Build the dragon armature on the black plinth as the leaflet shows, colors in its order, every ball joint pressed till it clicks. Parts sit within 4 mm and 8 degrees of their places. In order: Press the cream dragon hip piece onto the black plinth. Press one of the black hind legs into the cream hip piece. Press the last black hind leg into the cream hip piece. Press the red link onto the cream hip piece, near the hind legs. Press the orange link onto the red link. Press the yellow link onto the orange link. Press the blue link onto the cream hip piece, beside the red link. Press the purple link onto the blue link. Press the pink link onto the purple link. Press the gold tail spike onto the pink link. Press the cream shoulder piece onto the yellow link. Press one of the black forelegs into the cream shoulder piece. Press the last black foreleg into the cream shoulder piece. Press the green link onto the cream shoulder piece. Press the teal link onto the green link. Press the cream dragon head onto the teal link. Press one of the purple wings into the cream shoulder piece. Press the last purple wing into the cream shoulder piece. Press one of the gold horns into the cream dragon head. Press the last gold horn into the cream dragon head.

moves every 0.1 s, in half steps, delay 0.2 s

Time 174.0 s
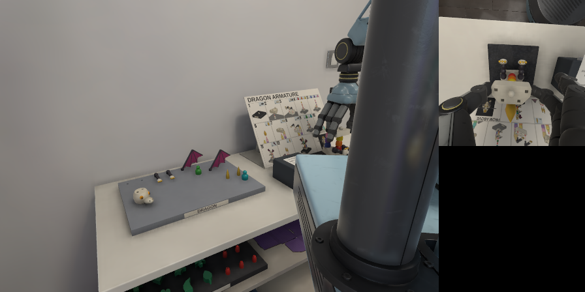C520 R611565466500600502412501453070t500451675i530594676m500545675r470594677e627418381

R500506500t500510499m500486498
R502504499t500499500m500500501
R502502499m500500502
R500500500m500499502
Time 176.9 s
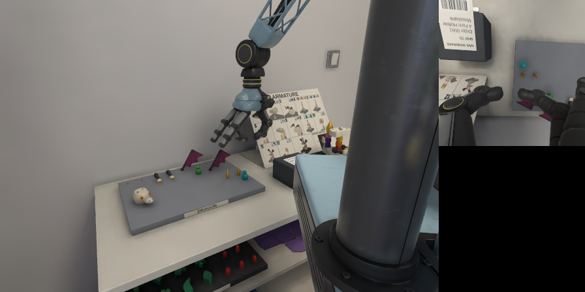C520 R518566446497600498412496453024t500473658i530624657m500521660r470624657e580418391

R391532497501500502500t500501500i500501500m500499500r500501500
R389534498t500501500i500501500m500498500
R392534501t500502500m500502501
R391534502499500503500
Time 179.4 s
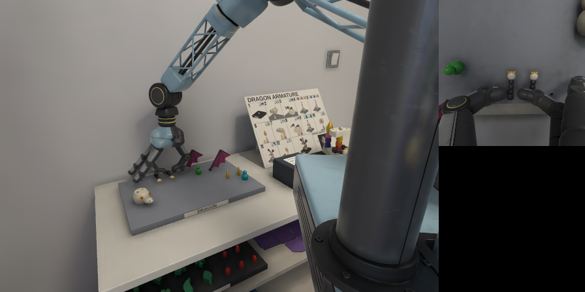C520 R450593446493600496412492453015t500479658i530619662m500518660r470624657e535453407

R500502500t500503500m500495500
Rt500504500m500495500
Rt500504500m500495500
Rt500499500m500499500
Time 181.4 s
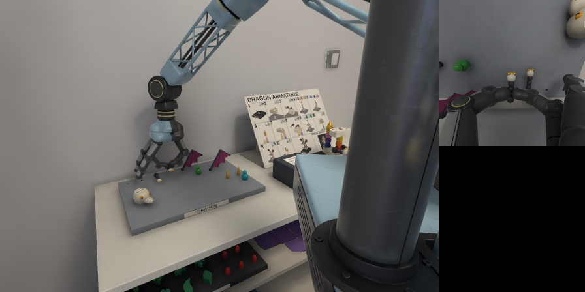C520 R450587446493600497412492453003t500484658i530607671m500511660r470601674e537449406

Ri500494503
hold
R500500500
Ri500497501m500486491r500498500
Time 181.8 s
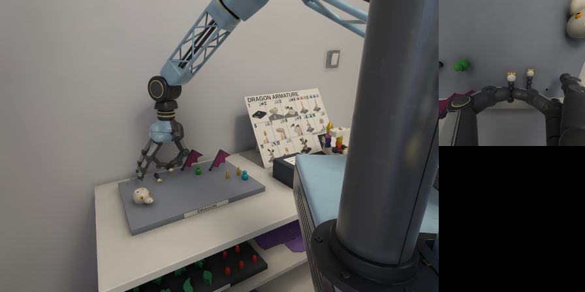C520 R450587446493600497412492453003t500484658i530600674m500510661r470597676e537449406

hold
Ri500497501r500499500
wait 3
R515486501
R534474501
R564464501
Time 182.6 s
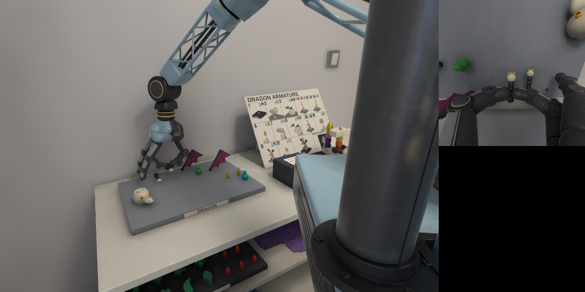C520 R450587446493600497412492453003t500484658i530595676m500510661r470595676e538448405

R589464499
R604464500
R610464500
R611468502
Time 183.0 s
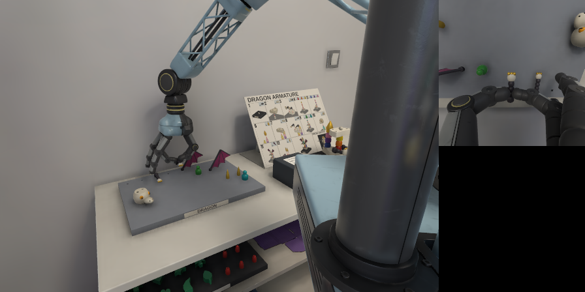C520 R464581447493600497412492453003t500484658i530595676m500510661r470595676e549438403

R611470502
R613472501
R612474500
R612476500e580468481
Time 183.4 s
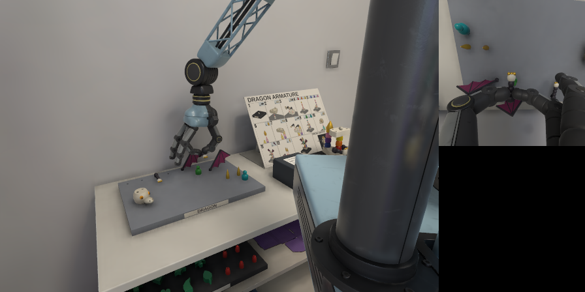C520 R486574447493600497412492453003t500484658i530595676m500510661r470595676e565428400

R611476502e579470477
R613476503
R613476501
R612478500
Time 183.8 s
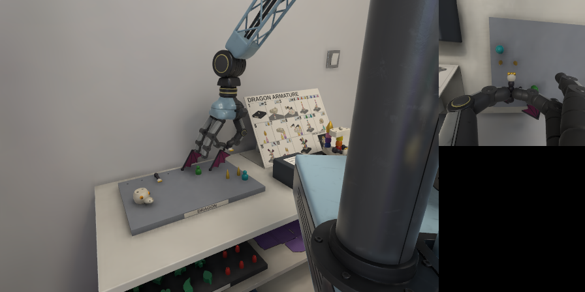C520 R509570448493600497412492453003t500484658i530595676m500510661r470595676e581421395

R613478501
R613478501
R613480501
R613482501
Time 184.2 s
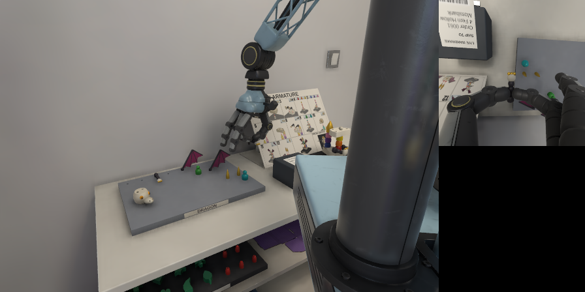C520 R531565449493600497412492453003t500484658i530595676m500510661r470595676e595416388

R613482501
R613480501
R614482501
R614484501
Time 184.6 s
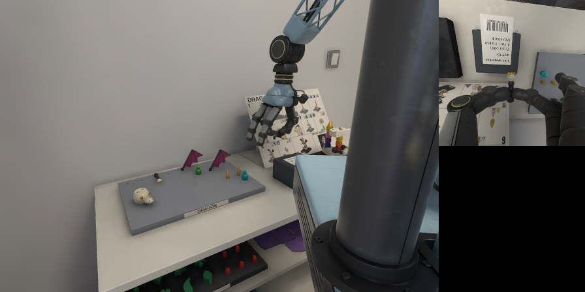C520 R554561449493600497412492453003t500484658i530595676m500510661r470595676e607412381

R614484501
R613484501
R614488501
R614490501
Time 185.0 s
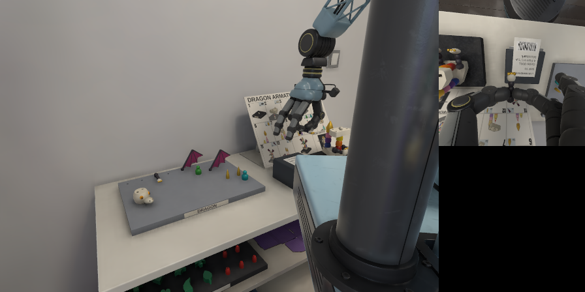C520 R577558450493600497412492453003t500484658i530595676m500510661r470595676e618410373

R613492501
R606496501
R596500501
R571508499
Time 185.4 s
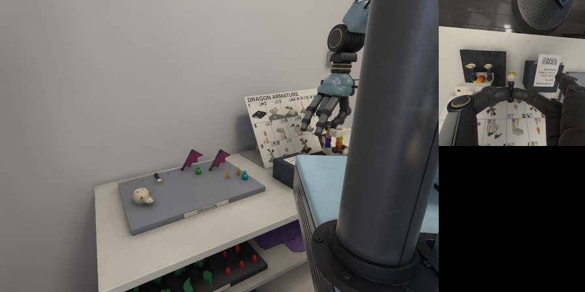C520 R600556451493600497412492453003t500484658i530595676m500510661r470595676e627411368

R544512500
R519510500
R507504502
hold
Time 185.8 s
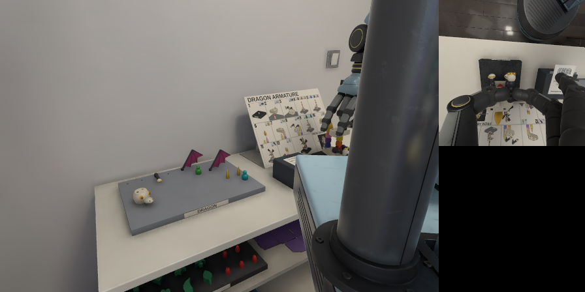C520 R613557451493600497412492453003t500484658i530595676m500510661r470595676e632412367

hold
hold
hold
hold
R492500509
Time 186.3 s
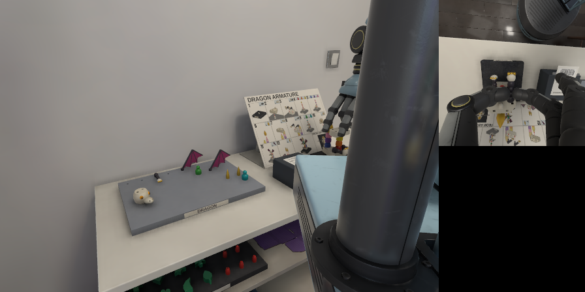C520 R613558451493600497412492453003t500484658i530595676m500510661r470595676e632412368

R483498519
R479498524500502500500
R479498526
R481498524
R483500523
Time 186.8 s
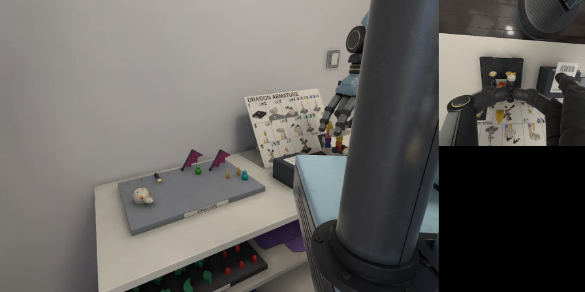C520 R610557455493600497412492454003t500484658i530595676m500510661r470595676e630413371

R488508515
R494516506
R500516500
R502512499
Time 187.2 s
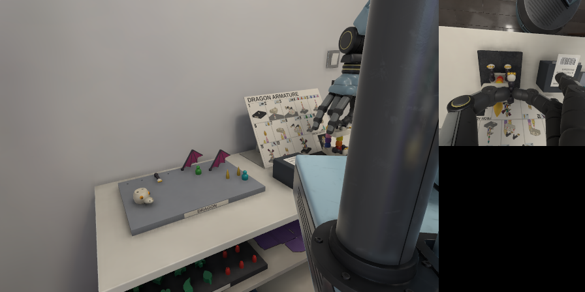C520 R607558458493600497412492454003t500484658i530595676m500510661r470595676e630415374

R500510500
R500508500
R500506500
R500504500t500507496m500487492
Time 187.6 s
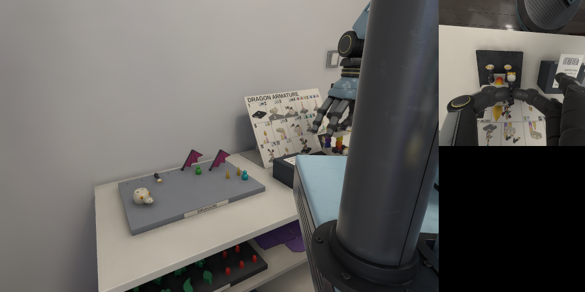C520 R607560458493600497412492454003t500484658i530595676m500510660r470595676e630416375

Rt500506497i500499500m500489494
hold
hold
R500504500
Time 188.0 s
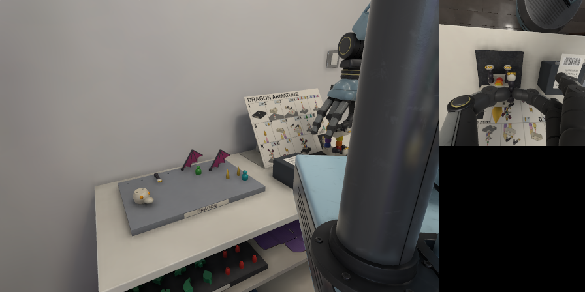C520 R607561458493600497412492454003t500484658i530594676m500510661r470595676e630416375

R500510500
R500510500
R500506500t500504498m500492495
Rt500501499m500497498
Rt500499500m500501500
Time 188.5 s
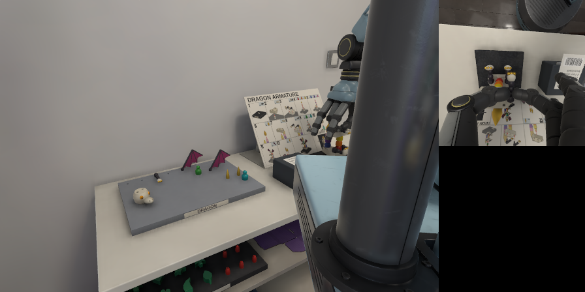C520 R607563458493600497412492454003t500484658i530594676m500510661r470595676e631417376

hold
Rt500499500m500501500
Rt500498500m500501500
Rt500496500i500502499m500504500r500502499
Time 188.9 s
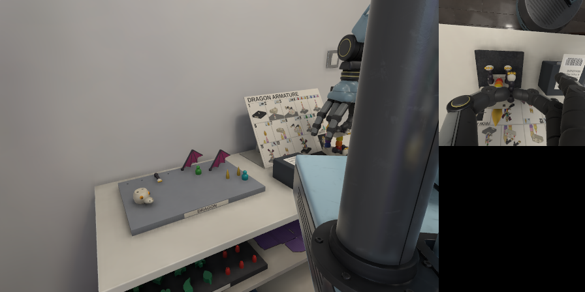C520 R607563458493600497412492454005t500483658i530594676m500512660r470595676e631417376

Rt500493500i500512495m500510500r500511494
Rt500495500i500520489m500508500r500520489
Rt500498500m500504500r500520488
Ri500516489r500514491
Ri500512491r500511492
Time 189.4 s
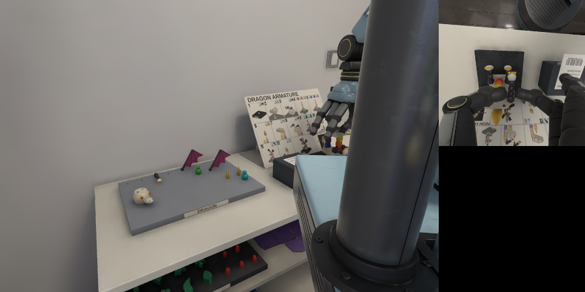C520 R607563458493600497412492454019t500478658i530609669m500520660r470609668e631417376

R500496500i500509493r500507494
R497484499r500504496
R491468499t500499500m500501500r500502498
R461462497i500501499
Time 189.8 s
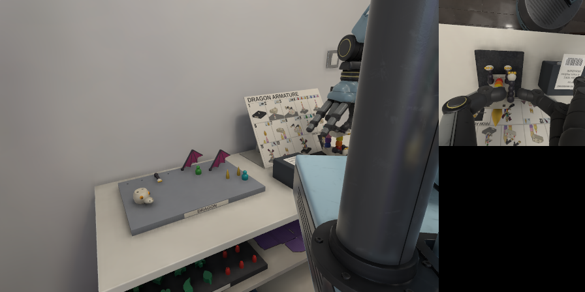C520 R607562458493600497412492454019t500478658i530623658m500520660r470622660e630417376

R426466494
R396482492r500505496
R385494491
R380506490r500502498
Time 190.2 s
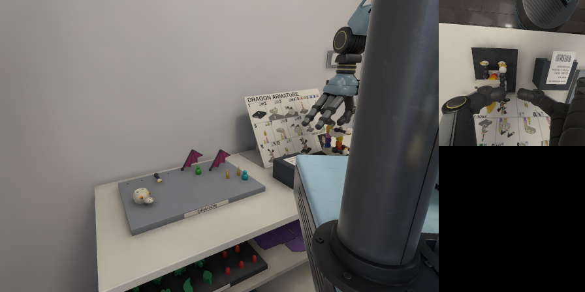C520 R597556457493600497412492454020t500477658i530624657m500521660r470622659e624412374

R378510491
R380514490
R380516490
R382518490
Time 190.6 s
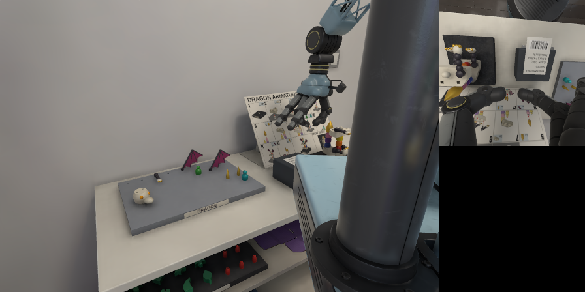C520 R573557455493600497412493454020t500477658i530625657m500521660r470625657e613412379

R380520489
R382522488
R382522490
R383522492501498502500
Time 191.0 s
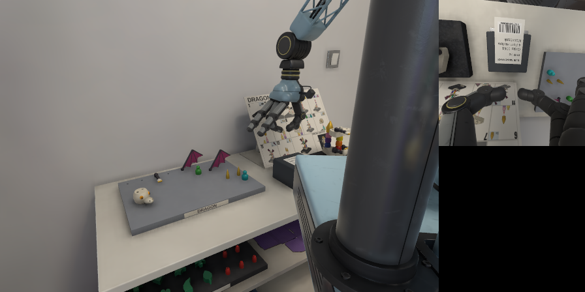C520 R549561452493600497412493454020t500477658i530625657m500521660r470625657e601414385

R382524490
R382526490
R382524490
R382526490
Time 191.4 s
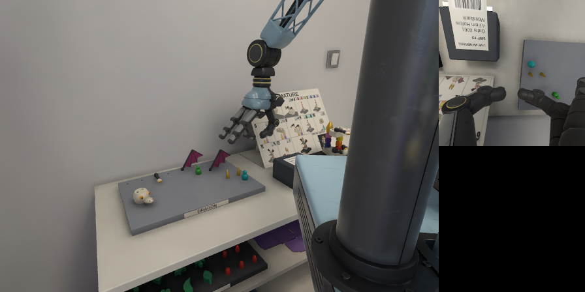C520 R525566450493600496412492453020t500477658i530625657m500521660r470625657e587419392

R384526489
R384528489
R382528490
R383528492
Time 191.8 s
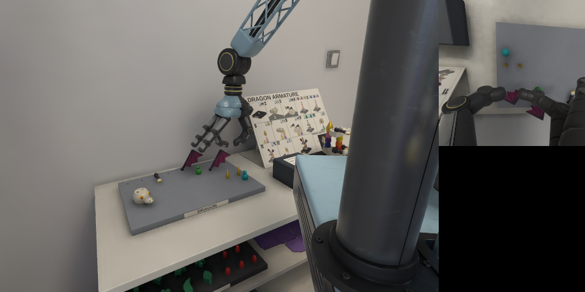C520 R502571447493600496412492453020t500477658i530625657m500521660r470625657e572425398

R384530489
R384530489
R384530489
R385530491
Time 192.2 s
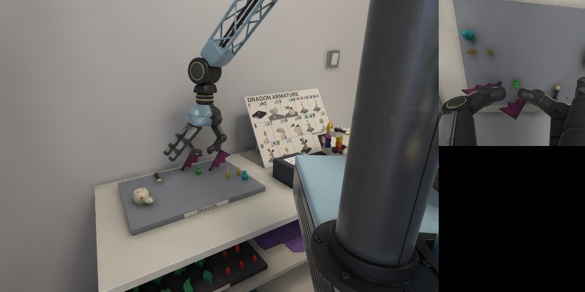C520 R478577445493600496412492453020t500477658i530625657m500521660r470625657e556434402

R387532490
R391532491
R401530490
R423524493
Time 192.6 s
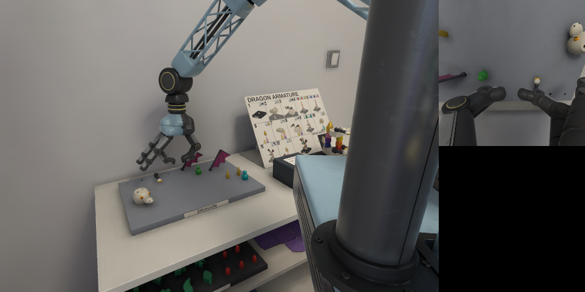C520 R455583443493600496412492453020t500477658i530625657m500521660r470625657e539445404

R449516494
R477508500
R494502500
hold
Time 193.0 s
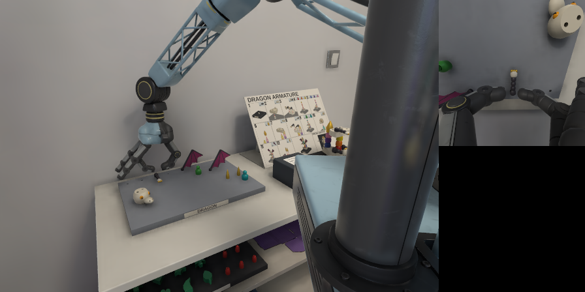C520 R441588441493600496412492453020t500477658i530625657m500521660r470625657e530452404

R502500499
hold
hold
R502508499
R502518499
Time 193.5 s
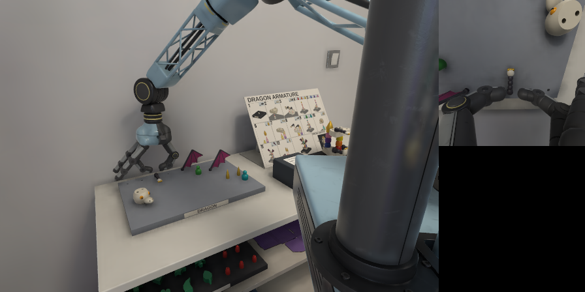C520 R440588441493600497412492453020t500477658i530625657m500521660r470625657e530451404

R502526499
R500524500t500502500m500498500
R499518498t500505500m500494500
R499512498
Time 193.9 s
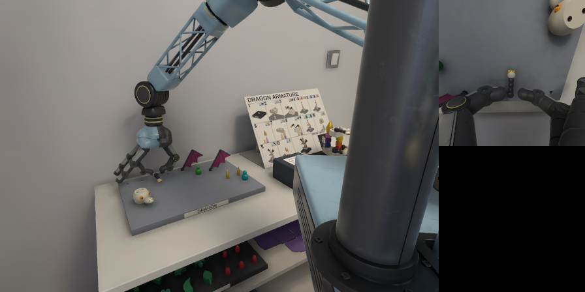C520 R441592441493600496412492453020t500477658i530625657m500521660r470625657e529454405

R500508500t500504500m500494500
R500504500t500503500m500494499
R500502500t500503500m500494500
Rt500504500m500495500
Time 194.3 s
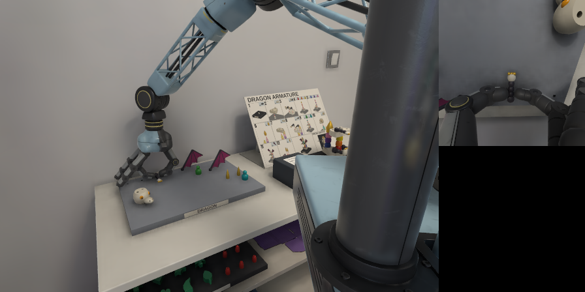C520 R440594441493600497412492453009t500482658i530625657m500514660r470625657e529455405

Rt500499500m500499500
Rt500502498i500498502m500495497r500498502
Ri500495504r500495505
Rt500504498m500495497
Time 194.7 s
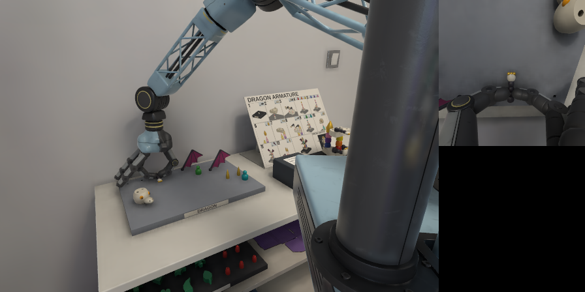C520 R440594441493600497412492453004t500483658i530625657m500511661r470625657e529455405

R502496499i500496504
R502492499i500494505m500494497r500497502
R500484500t500504498i500493505m500493496r500497503
R500480500i500495504m500492496r500495504
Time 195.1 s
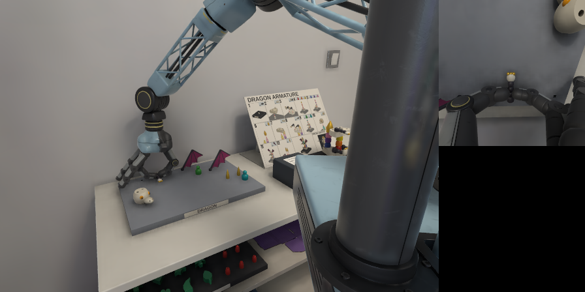C520 R440594441493600497412492453003t500484658i530619662m500510660r470620661e529455405

R500476500t500505497i500496503m500491495r500493505
R500474500i500495503r500495504
R500476500t500506497i500497502m500490495r500496503
R502484499i500496502m500489494r500496502
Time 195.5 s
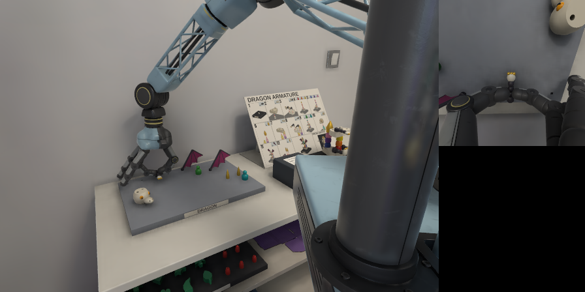C520 R440590441493600497412492453003t500484658i530612667m500510660r470613666e530452404

R502494499t500507496i500495503r500499501
Ri500494504m500488493r500497502
Rt500508496i500493504r500495503
Rm500486492r500498501
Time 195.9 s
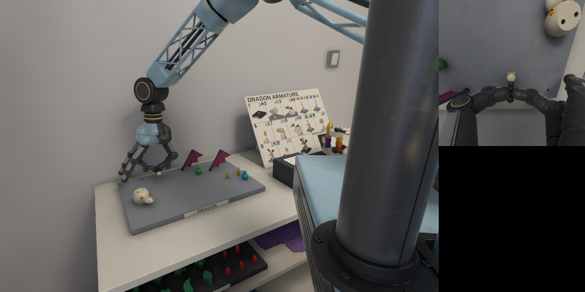C520 R440588441493600497412492453003t500484658i530606670m500510660r470611668e530451403

hold
Rt500508495i500496502r500506496
hold
Ri500496502
hold
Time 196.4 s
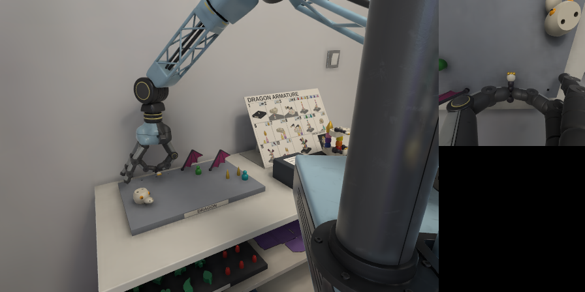C520 R440588441493600497412492453003t500484658i530598675m500510660r470604673e530451403

hold
Ri500498501r500504497
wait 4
R515486501
R535472503
R565462505
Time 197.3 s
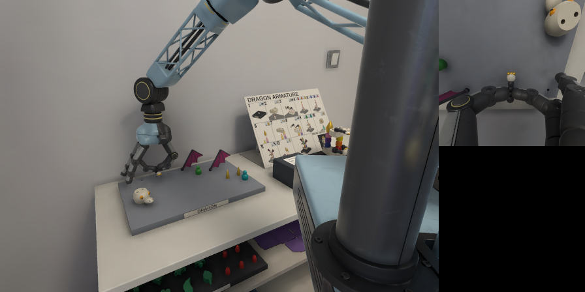C520 R440588441493600497412492453003t500484658i530595676m500510660r470602674e531450403

R589460505
R604462508
R609462509
R611466508
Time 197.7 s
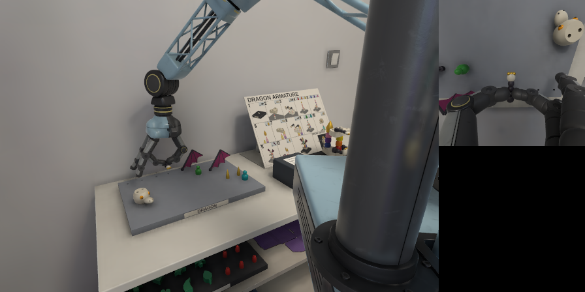C520 R454581442492600497412492453002t500484658i530595676m500510660r470602674e543440402

R611468508
R613470508
R613472508
R613472508
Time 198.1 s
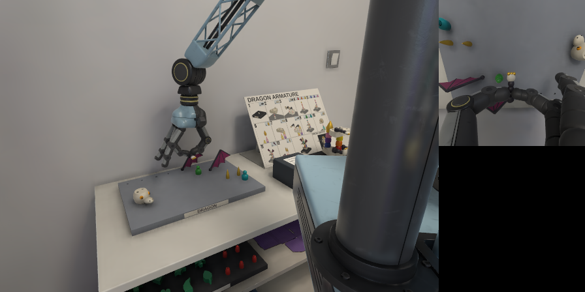C520 R476574444492600497412492453002t500484658i530595676m500510660r470602674e559430399

R613474508
R613474510
R613474510
R613474508e576474476
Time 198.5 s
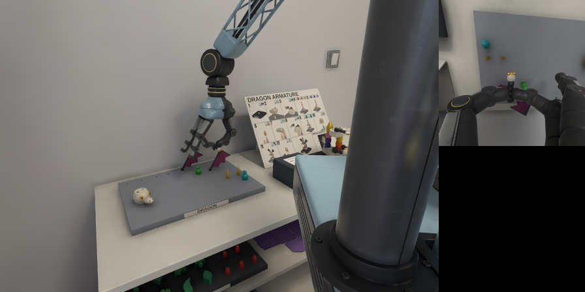C520 R499568446492600497412492453002t500484658i530595676m500510660r470602674e575422395

R613476508
R615478509
R613478508
R613478508
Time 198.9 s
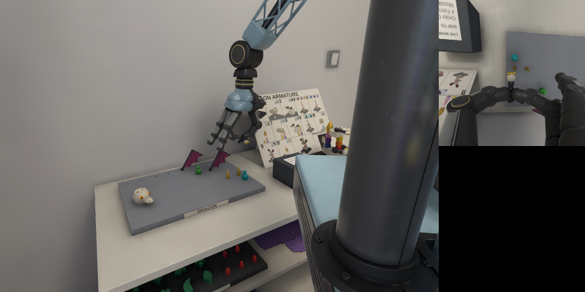C520 R522563449492600497412492453002t500484658i530595676m500510660r470602674e590417389

R615480507
R615480509
R613480510
R613482508
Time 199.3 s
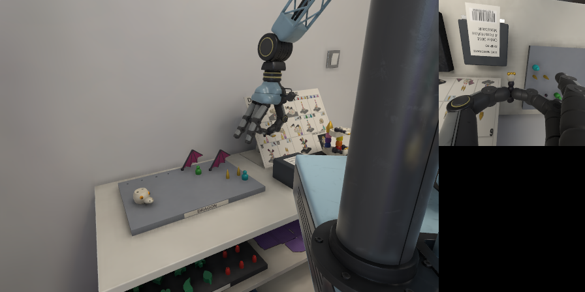C520 R545559451492600497412492453002t500484658i530595676m500510660r470602674e603413382

R615484507t500508496i500499500m500486490
R615484509
R615484509
R613486510
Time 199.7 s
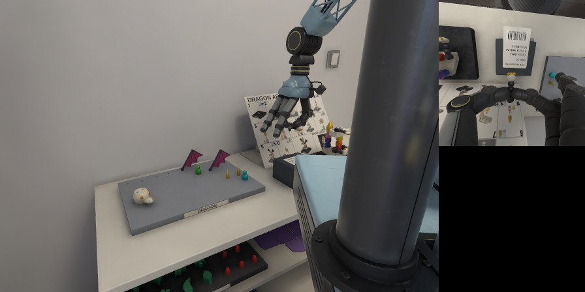C520 R568556453492600497412492453002t500484658i530594677m500510660r470602674e614411376

R615488507
R615490507499502498500
R615494509
R615496509
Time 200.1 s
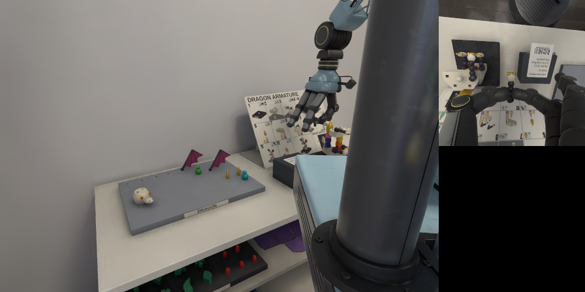C520 R591553455492600497412492453002t500484658i530594677m500510660r470602674e623411371

R615502507
R608508507
R593518506
R565526505
